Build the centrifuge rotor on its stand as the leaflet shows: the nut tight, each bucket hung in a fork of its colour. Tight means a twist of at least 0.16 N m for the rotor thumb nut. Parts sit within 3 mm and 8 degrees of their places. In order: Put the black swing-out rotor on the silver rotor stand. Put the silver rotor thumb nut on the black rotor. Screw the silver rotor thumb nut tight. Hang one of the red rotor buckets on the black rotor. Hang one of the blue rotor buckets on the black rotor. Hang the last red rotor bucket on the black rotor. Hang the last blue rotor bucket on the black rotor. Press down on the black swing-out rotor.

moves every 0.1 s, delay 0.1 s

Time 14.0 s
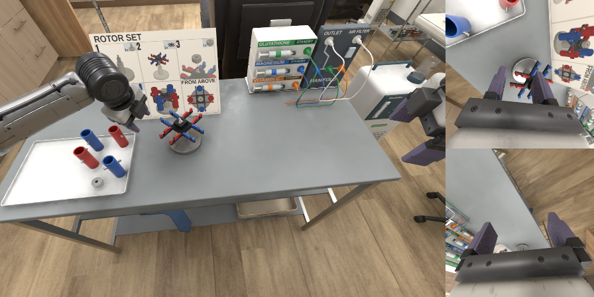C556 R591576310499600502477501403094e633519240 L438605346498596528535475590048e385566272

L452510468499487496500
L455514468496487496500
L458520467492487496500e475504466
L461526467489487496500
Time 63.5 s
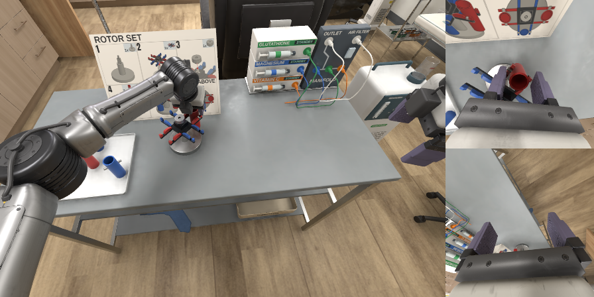C556 R591576310499600501477501403094e633519240 L477618373505593535599500488047e424574292

L480479495499496500500
L466483494499493500500
L455490492499490500500e466492490
L447495491499489500500e462494486
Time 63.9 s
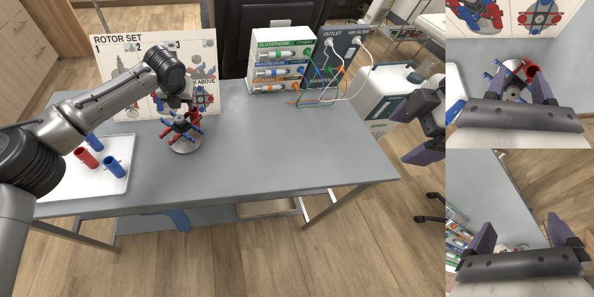C556 R591576310499600502477501403094e633519240 L467610370502594535600499495047e417571290

L446496491499489500500e462497484
L446498490499489500500e464500483
L446499489500488500500e465499482
L446501489500488501500e466500480
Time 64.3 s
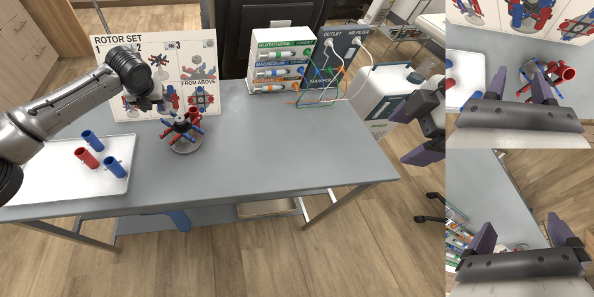C556 R591577310499600502477501403094e633519240 L445609366497594534599499511047e401569284

L446502489500489501500e469500479
L446503488500489500500e470501480
L446504487500489500500e471501478
L447505486500489500500e473502478
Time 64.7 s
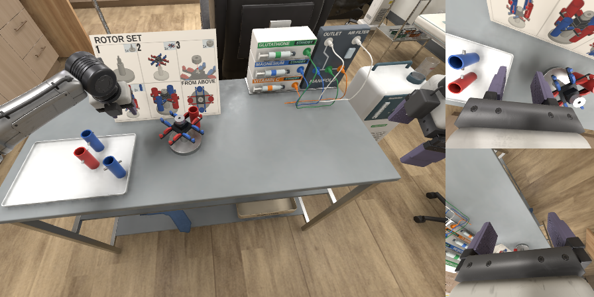C556 R591577310499600502477501403094e633519240 L422610360491594533596500527047e388570275

L448506486500489500500e475501478
L448508485501488501500
L451510483501489501500
L462513483500491501500
